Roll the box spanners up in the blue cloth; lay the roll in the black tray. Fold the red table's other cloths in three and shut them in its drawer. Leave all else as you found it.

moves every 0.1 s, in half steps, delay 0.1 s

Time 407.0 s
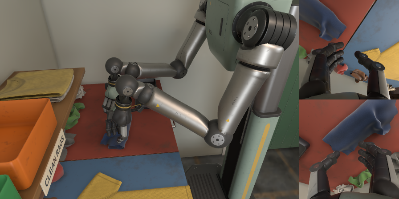C533 R458654467493600500443496418047t500466645i523532646m500532647r477532646e537621511 L468646413475597501551514415028t500524645i523478647m500478647r477478647e559626393

R510500486499526498500t500495500i500505500m500505500r500505500 L515492476506474504500
R510500486497528499500t500498500i500502500m500501500r500502500e489494499 L515492476508472506500
R510500486497526499500t500495500i500505500m500504500r500505500 L513494477506474506500
R508500487498526501500t500498500i500502500m500501500r500502500 L513494477506474504500i500499500
R510500486498526501500t500495500i500505500m500505500r500505500 L513492477506474504500
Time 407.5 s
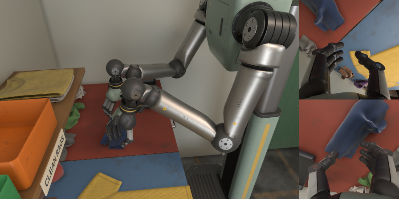C533 R461654463495600500424496435055t500463645i523536646m500536646r477536646e535620511 L471645406470595500570522432029t500524645i523478647m500477647r477477647e564627388

R510500486497526499500t500499500i500501500m500502500r500501500 L513492477506474504500
R510500486497526499500t500496500i500504500m500505500r500504500 L513494477506472504500
R510500484498526501500t500498500i500501500m500502500r500501500 L514494479508472506500
R508502487498528501500t500495500i500505500m500505500r500505500 L513494483508474504500e508498485
R509504489499528498500t500498500i500501500m500501500r500501500 L510496486508474504500e503498484
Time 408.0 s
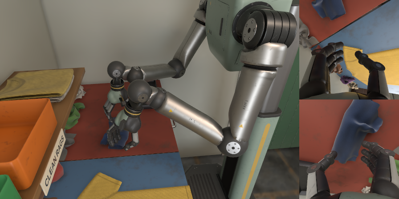C533 R463655459495600500410495456064t500459645i523540646m500540647r477540646e534619510 L474643399466594498583529453029t500524645i523477647m500477647r477477647e568627383

R508506491499526496500t500496500i500504500m500504500r500504500 L506496487509474503500e503498491
R508508491499526496500t500498500i500501500m500501500r500501500 L509498489509474503500
R506510492499528496500t500495500i500505500m500504500r500505500 L510498491509474503500
R506512492499528496500t500499500i500501500m500501500r500501500 L508498491509474503500
R504512494499526496500t500496500i500504500m500504500r500504500 L506498492509476503500
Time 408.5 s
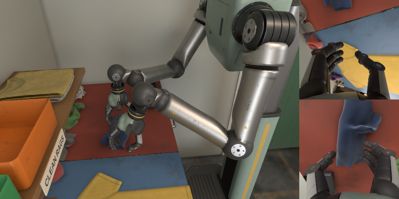C533 R464657456498600500402498481071t500455645i523543646m500543647r477543646e533618508 L476643396464593498591535478029t500524645i523477647m500477647r477477647e571626380

R504510494499524496500t500499500i500501500m500501500r500501500 L506500492509478501500
R503508497499518498500t500495500i500505500m500505500r500505500 L506498494507482502500
R503506497500512500500t500493500i500507500m500507500r500507500 L505498496504488501500
R504504499500506500500t500490500i500510500m500510500r500510500
Rt500488500i500511500m500511500r500511500 L503498501500498500500
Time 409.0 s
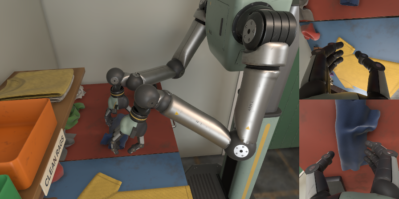C533 R465660454500600500400500501083t500449645i523550647m500550647r477550647e533618506 L477643393463593498593537498029t500524645i523477647m500477647r477477647e572626379

hold
Ri500505500r500505500
hold
hold
R503498503m500501500
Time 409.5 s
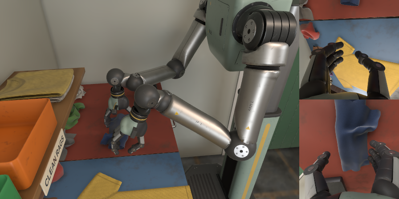C533 R465661454500600500400500501102t500439645i523560647m500559647r477559647e533618506 L477643393463593498593537498029t500524645i523477647m500477647r477477647e572626379

R502498506
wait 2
R503498501
hold
R503500501
R503504501
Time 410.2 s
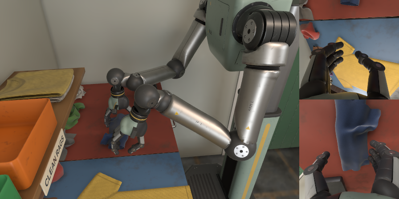C533 R465660454500600500400500501103t500439645i523560647m500560647r477560647e533618506 L477643393463593498593537498029t500524645i523477647m500477647r477477647e572626379

R503506501t500501500i500499500m500499500r500499500
R503508501
R503510501i500501500m500501500
R503512501t500505500i500498500m500498500r500498500
R503512501t500501500i500499500m500499500
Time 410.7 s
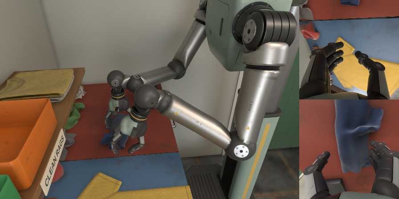C533 R466663454500600500400500501103t500439645i523560647m500560647r477559647e534618505 L477643393463593498593537498029t500524645i523477647m500477647r477477647e572626379

R503512501t500503500i500498500
R503512503t500507501i500496501m500496501r500495501
R503514503t500501500i500498500m500498500r500499500
R503514501t500502500i500498500m500498500r500498500
R500512500t500497499i500500499m500501499
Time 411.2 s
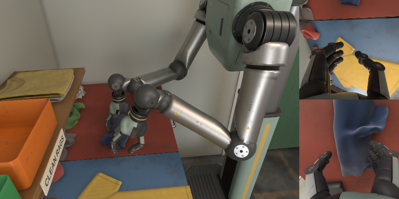C533 R466667454500600500400500501094t500444645i523556647m500556647r477555647e536619504 L477643393463593498593537498029t500524645i523477647m500477647r477477647e572626379

R501512502t500499500i500501500m500501500r500501500
R501510502t500504500i500498500m500497500r500498500
R501508502t500501500i500498500m500499500r500499500
R501506502t500503500i500499500
R503506501t500509500i500495500m500496500r500496500
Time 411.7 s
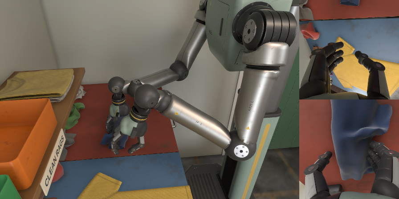C533 R465671454500600500400500501093t500445645i523555647m500555647r477554647e537619502 L477643393463593498593537498029t500524645i523477647m500477647r477477647e572626379

R503502501t500499500i500499500m500499500r500499500
Rt500505500i500496500m500496500r500496500
Rt500496500i500501500m500501500r500501500
Rm500501500
Rt500498500i500499500m500499500r500500499
Rt500501500i500498500r500498500
R499498503t500500499i500499500m500499500r500499500
Rt500502499i500496500m500497500r500497500
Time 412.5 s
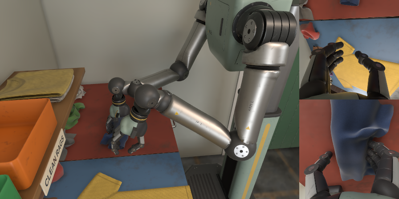C533 R465671454500600500400500501089t500446645i523553646m500553647r477553646e537619502 L477643393463593498593537498029t500524645i523477647m500477647r477477647e572626379

R499498503t500503500i500498500m500498500r500497500
R499498503t500499500i500499500m500499500r500499500
R499498503t500502500i500496500m500497500r500496500
R499498503t500503500i500494500m500495500r500495500
R498498501m500495500r500495500
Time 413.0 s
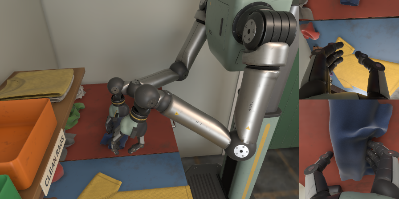C533 R465671454500600500400500501086t500448645i523551646m500552647r477550646e537619502 L477643393463593498593537498029t500524645i523477647m500477647r477477647e572626379

R498498501t500503500i500494500m500495500r500495500
Rt500503500i500495500m500495500r500496500
R501498502i500495500m500495500r500496500
R499500503t500503500i500495500m500495500r500496500
R499500503t500504500i500495500m500495500r500496500
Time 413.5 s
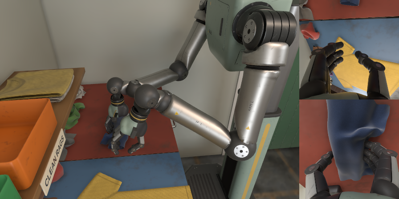C533 R464671454500600500400500501075t500452645i523544646m500544646r477544646e536619501 L477643393463593498593537498029t500524645i523477647m500477647r477477647e572626379

R499498503t500504500i500496500m500496500r500496500
R499498503t500504500i500496500m500496500r500496500 L501498502
R499498503t500505500i500496500m500496500r500495500
R499498503t500505500i500496500m500496500
R499498503t500506500i500495500m500495500r500495500
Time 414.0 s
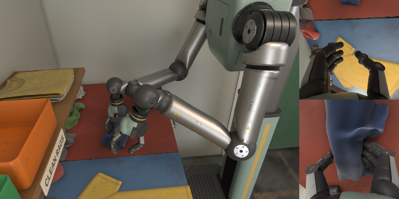C533 R463671454500600500400500501068t500454645i523539646m500539647r477539646e536618501 L477643393463593498593537498029t500524645i523477647m500477647r477477647e572626379

R498498501i500495500m500495500
R498498501t500502500i500499500m500499500r500499500
Rt500509500i500496500m500496500r500496500
Rt500516498i500493499m500493499r500493499
Rt500520497i500491499m500491499r500491499
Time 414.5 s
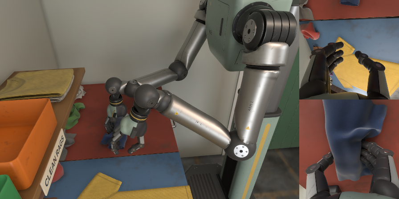C533 R462671454500600500400500501064t500455645i523537646m500537647r477536646e536618501 L477643393463593498593537498029t500524645i523477647m500477647r477477647e572626379

Rt500519497i500490499m500490499r500490499
Rt500516497i500490499m500490499r500490499
Rt500509499
Rt500504500i500494500m500495500r500495500
R503502503t500502501i500496500m500496500r500496500
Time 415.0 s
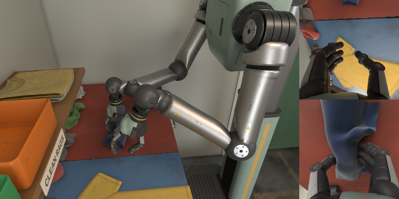C533 R462671454500600500400500501041t500470643i523529646m500529646r477528646e535618501 L477643393463593498593537498029t500524645i523477647m500477647r477477647e572626379

Rt500502500r500497500
Rt500501500m500497500
Rt500501500i500497500r500498500
Rt500501500m500498500
Ri500498500
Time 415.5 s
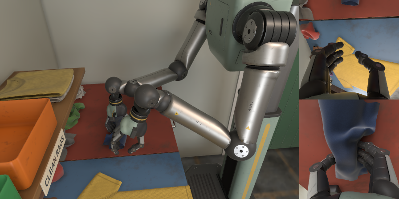C533 R462671454500600500400500501044t500466645i523529647m500528647r477528646e535618501 L477643393463593498593537498029t500524645i523477647m500477647r477477647e572626379

Rt500502500
Rt500502500
hold
Rt500502500r500499500
hold
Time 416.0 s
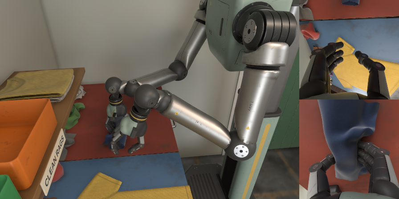C533 R462671454500600500400500501046t500465645i523529647m500528647r477528647e535618501 L477643393463593498593537498029t500524645i523477647m500477647r477477647e572626379

hold
Rt500502500
hold
hold
Rt500502500
